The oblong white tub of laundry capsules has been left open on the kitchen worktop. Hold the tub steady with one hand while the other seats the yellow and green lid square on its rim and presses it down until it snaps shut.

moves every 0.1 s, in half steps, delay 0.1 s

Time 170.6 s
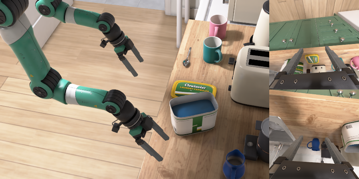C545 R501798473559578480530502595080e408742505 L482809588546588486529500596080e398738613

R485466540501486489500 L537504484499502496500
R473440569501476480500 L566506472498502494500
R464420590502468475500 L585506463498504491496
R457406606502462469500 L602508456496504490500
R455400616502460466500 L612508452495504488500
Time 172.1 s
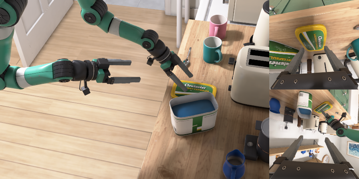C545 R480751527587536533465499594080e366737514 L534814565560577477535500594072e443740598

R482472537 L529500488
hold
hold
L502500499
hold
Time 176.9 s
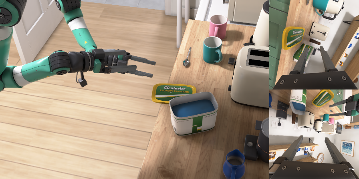C545 R477747533585537538459500591080e365737511 L497793568596518477525409534042e415741621

L466468506536526466500
L466468506535526467500
L467472505533524471500
L471476504529520475500
L480484501520514483500
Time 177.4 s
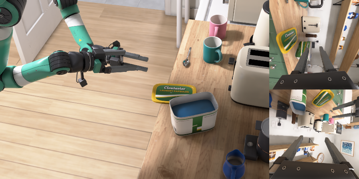C545 R477747533585537538459500591080e365737511 L491787569593504464508401509038e412739626

L489490499511508488497
L494496500503504495497
L499498498502500499497
L500500500500500500500
hold
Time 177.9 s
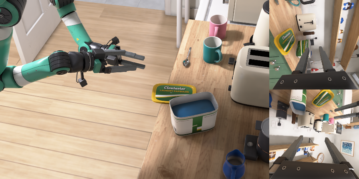C545 R477747533585537538459500591080e365737511 L488785570591500458500400500035e409738626

hold
L500500500
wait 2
R500502500 L500502500
R500512500e500514497 L500512500e501512502
R500526500e500528497 L500526500e501528502
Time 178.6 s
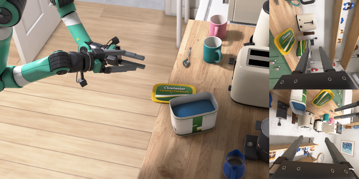C545 R477747533585537538459500591080e365737511 L488785570591500458500400500035e409738626

R500542500e500546497 L500542500e501544502
R500558500e500554497 L500558500e503556497
R500568500e499558498 L500568500e506562492
R500568500e499560498 L500568500e505562493
R500568500e499560498 L500568500e505562493
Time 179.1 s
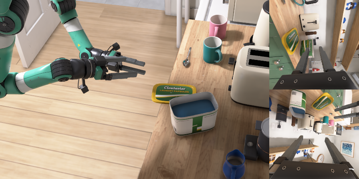C545 R477757533585537538459500591080e364746511 L488795569591500458500400500035e410748626

R500562500e500560497 L500562500e502560499
R500560500e500560497 L500560500e500560500
R500558500e502560499 L500560500e500560500
R500558500e502560499 L500560500e500560500
R500562500e502560499 L500562500e502560499
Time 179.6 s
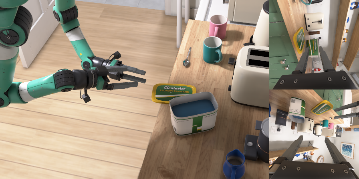C545 R477768533585537538459500591080e364755511 L488806569591500458500400500035e410757625

R500560500e502560499 L500560500e500560500
R500562500e500560500 L500560500e500560500
R500560500e502560499 L500560500e500560500
R500558500e502560499 L500558500e498560501
R500552500e502562499 L500552500e497558505
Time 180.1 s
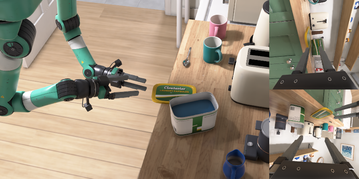C545 R477779533585537538459500591080e364766511 L488817569591500458500400500035e410769625

R500540500e504556499 L500540500e492550509
hold
hold
L500504500
hold
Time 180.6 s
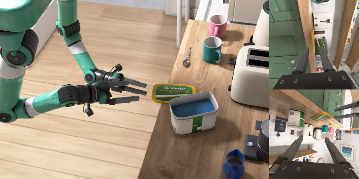C545 R477785533585537538459500591080e365775511 L488823569591500458500400500035e409777627

hold
hold
hold
L515500490
L530500482502502499496
L541502477
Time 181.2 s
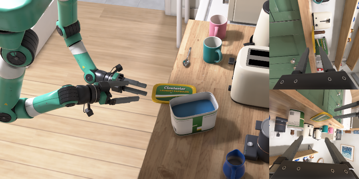C545 R477785533585537538459500591080e365776511 L489824569591500458500400500035e409777626

L547502478502500499493
L544502480500500500500
L540502481
L528500486
L516500494
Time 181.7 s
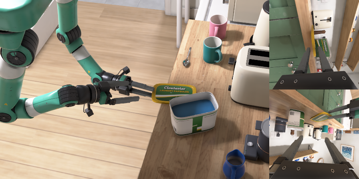C545 R477785533585537538459500591080e365776511 L497824565591500458500400500028e410779618

hold
L503500500500500500472
L500500500
hold
hold
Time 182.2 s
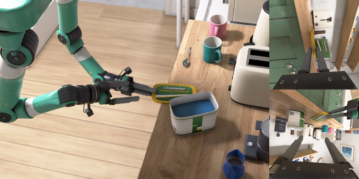C545 R477785533585537538459500591080e365776511 L498824564591500458500400500009e410780617

hold
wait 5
R499500498 L498478501
R500502497498502501500 L500450506
L504418517500494500500
R500502497 L511396530500490500500
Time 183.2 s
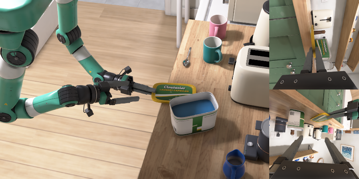C545 R477785533585537538459500591080e365775511 L498822564591500458500400500008e409779618

L520382541500484500500
R499502496500502500500 L524374548499482498500
L526374551499480498500
R499502496 L525380550499482498500
L521400543499484498500
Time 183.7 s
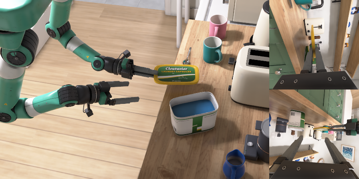C545 R477786532585537537460500592080e364775511 L502801572594501466501400500008e398775623

L516422531500488497500
L511450519
hold
hold
hold
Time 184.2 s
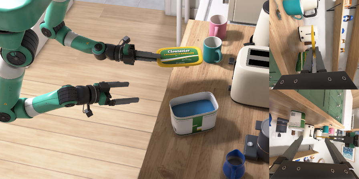C545 R477786532585537537461500592080e364775511 L505787578596500474500400500008e393773622

hold
hold
hold
B503495506
B507485517
B513473530
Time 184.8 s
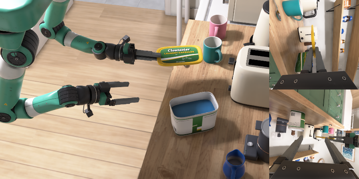C545 R477786532585537537460500591080e365775510 L505786578597500475500400500008e393773622

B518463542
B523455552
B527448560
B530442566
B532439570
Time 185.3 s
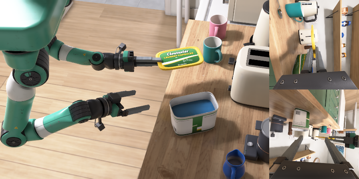C545 R485786520577537551445500583080e377775483 L505786570600500492500400500008e387773597

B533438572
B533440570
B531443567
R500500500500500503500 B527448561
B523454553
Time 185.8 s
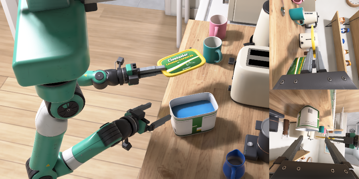C545 R501786506563537569426501567080e405775444 L508786559599500516500400500008e387773557

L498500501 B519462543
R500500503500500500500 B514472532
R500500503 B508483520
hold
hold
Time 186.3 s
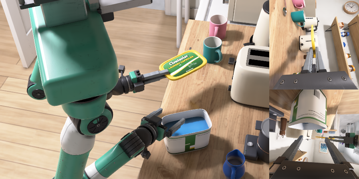C545 R510786501553538576418500558080e425775425 L510786554596500528500400500008e391773535

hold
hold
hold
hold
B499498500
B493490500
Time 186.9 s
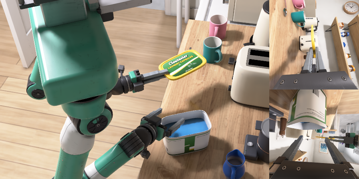C545 R510786501554538576418500558080e425775425 L510786555596500528500400500008e391773535

B483478500
B474466500
B469460500
B471462500
B477471500
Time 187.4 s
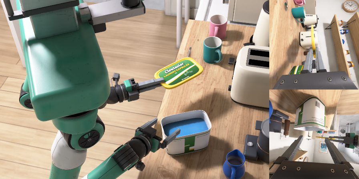C545 R504786487554538575418500558080e419775411 L504786541596500528500400500008e385773521

B488484500
hold
hold
hold
hold
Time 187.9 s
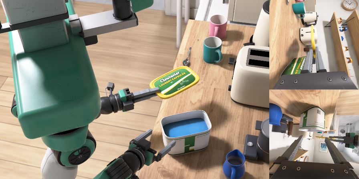C545 R500786478554538576418500558080e416775402 L501786532596500528500400500008e382773512

hold
R502522499497498503500
R504548499491496505500
R507580499487492509500
R510600502484490512500
